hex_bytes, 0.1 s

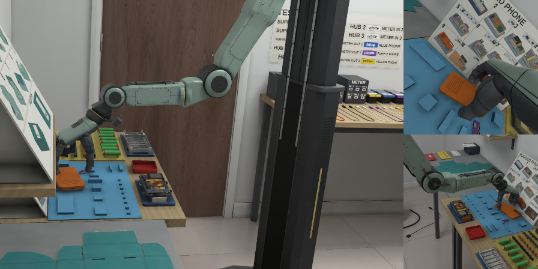R -352 656 1690, -2 100 -1, -91 -2 -42, 85, tips 20 4 149, 31 108 150, 8 109 150, -14 50 72. Camera 705, 3 29 96, 100 -9 0

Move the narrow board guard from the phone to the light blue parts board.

8287827BA8237FC7EF440800800800800800800800800800800809816
